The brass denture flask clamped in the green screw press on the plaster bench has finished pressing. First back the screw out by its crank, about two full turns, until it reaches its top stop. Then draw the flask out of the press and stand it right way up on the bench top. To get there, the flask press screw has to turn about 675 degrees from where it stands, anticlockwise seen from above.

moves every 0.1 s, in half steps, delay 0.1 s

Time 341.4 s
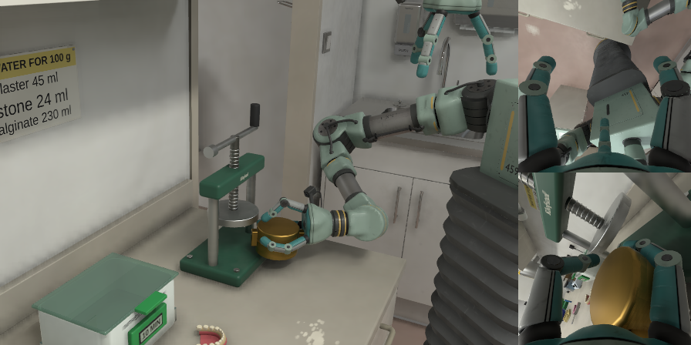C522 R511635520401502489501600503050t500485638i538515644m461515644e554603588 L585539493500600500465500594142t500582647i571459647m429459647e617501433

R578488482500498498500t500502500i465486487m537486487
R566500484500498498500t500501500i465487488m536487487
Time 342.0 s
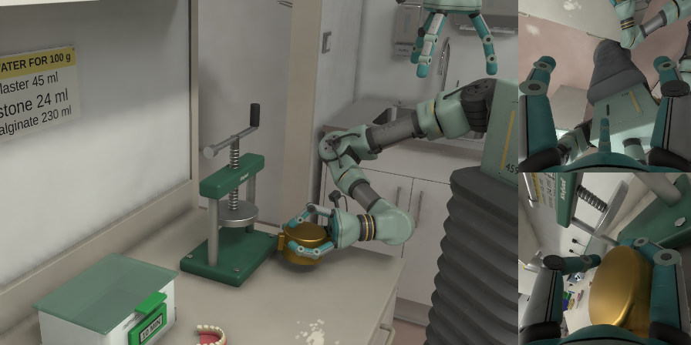C522 R524637517401503487502600502048t500485639i539512644m461512644e558613586 L585539493500600500465500594142t500582647i571459647m429459647e616501433

Rm530494492
Ri470493492m531493492
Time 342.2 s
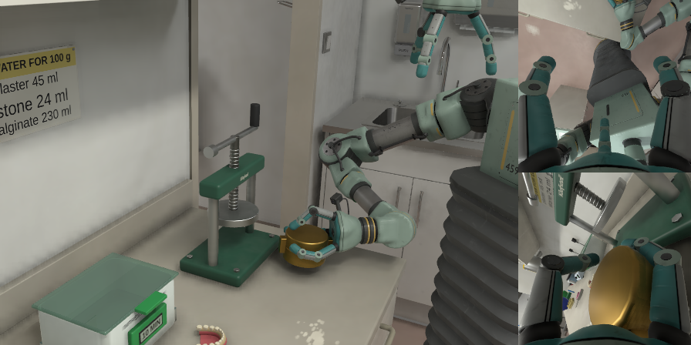C522 R525638517401502487502600502050t500483640i539512644m461512644e559614586 L584539493500600500465500594142t500582647i571459647m429459647e616501433

R504494499t500501499m531493491
Ri469493492
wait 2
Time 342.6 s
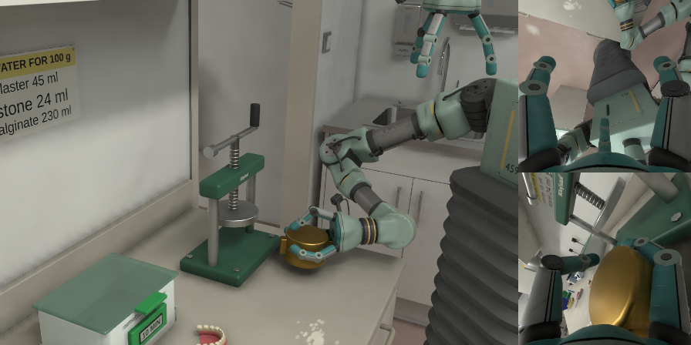C522 R525638517401502487502600502050t500483639i539512644m461512644e559615586 L585539493500600500465500594142t500582647i571459647m429459647e616501433

Ri469493491m532492490
R504498499i468492491
R504510499
R504522499
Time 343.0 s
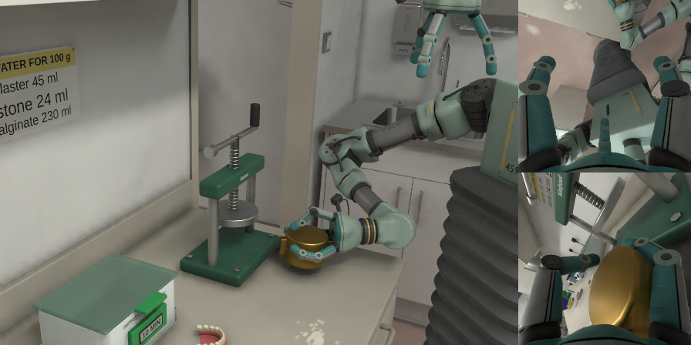C522 R525638517401502487502600502049t500484639i539512644m461512644e559615586 L585539493500600500465500594142t500582647i571459647m429459647e616501433

R504528499
R504526499
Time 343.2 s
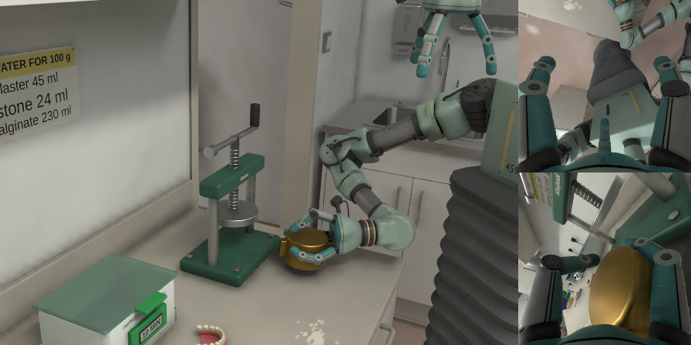C522 R525640517401502487502600502049t500484639i539512644m461512644e559615585 L585539493500600500465500594142t500582647i571459647m429459647e616501433

R504520499
hold
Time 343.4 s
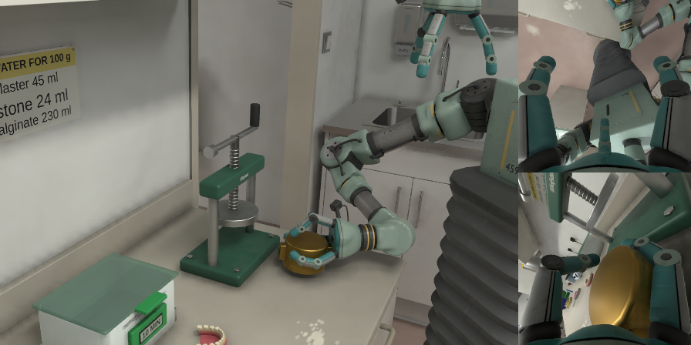C522 R525643517401502487502600502049t500484639i539512644m461512644e560616585 L585539493500600500465500594142t500582647i571459647m429459647e616501433

R504502497
hold
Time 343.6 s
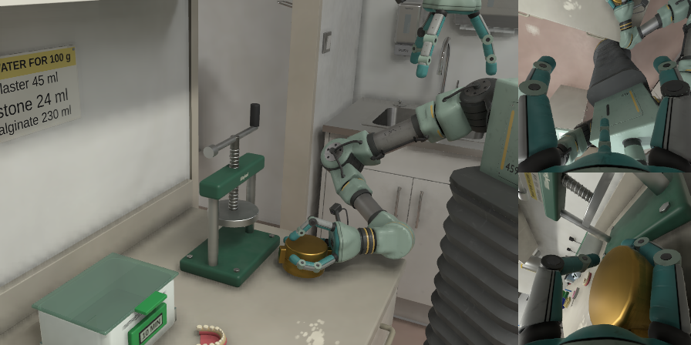C522 R525645517401502487502600502049t500484639i539512644m461512644e560617585 L585539493500600500465500594142t500582647i571459647m429459647e616501433

hold
hold
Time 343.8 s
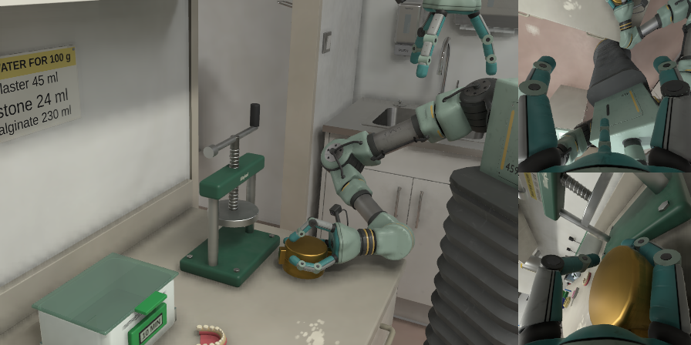C522 R525645517401502487502600502049t500484639i539512644m461512644e560617585 L585539493500600500465500594142t500582647i571459647m429459647e616501433

Rt500498502i475493494m526493494
Rt500481510i486500502m514499502
Rt500453512i514516507m485516507
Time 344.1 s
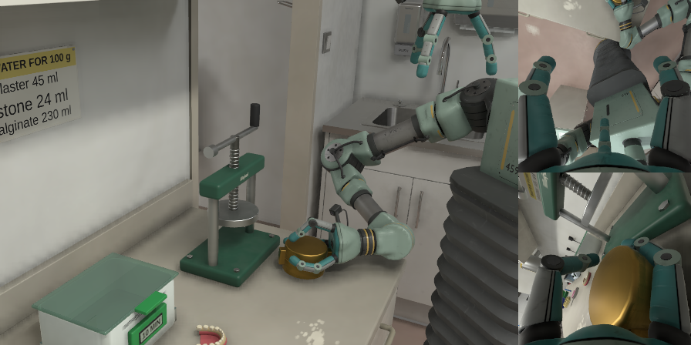C522 R525645517401503487502600502051t500482640i539512644m461512644e560617585 L585539493500600500465500594142t500582647i571459647m429459647e616501433

Rt500442505i529525503m469523502
Rt500457497i527520498m470522497
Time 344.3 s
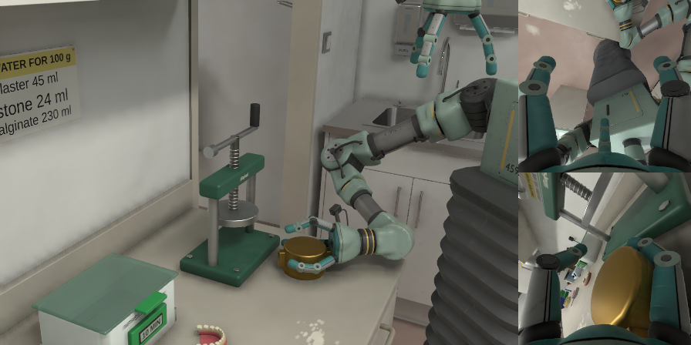C522 R525645517401502487502600502089t500450652i549523650m451522650e560617585 L585539493500600500465500594142t500582647i571459647m429459647e616501433

Rt500479495i520517494m480518494
Rt500494498i509508496m494508497
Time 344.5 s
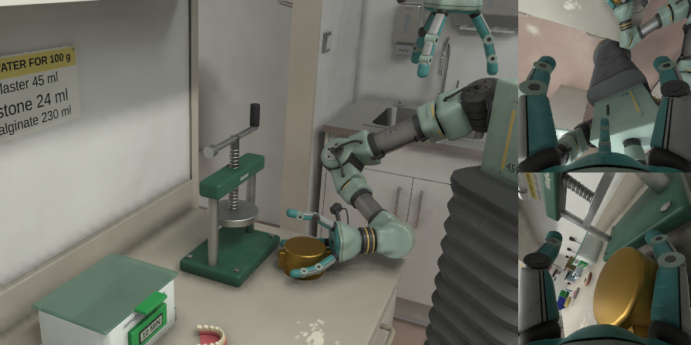C522 R525644517401502487502600502139t500422648i567537648m431536648e560617585 L585539493500600500465500594142t500582647i571459647m429459647e616501433

Ri502503499m500502500
Rt500498500i499499501
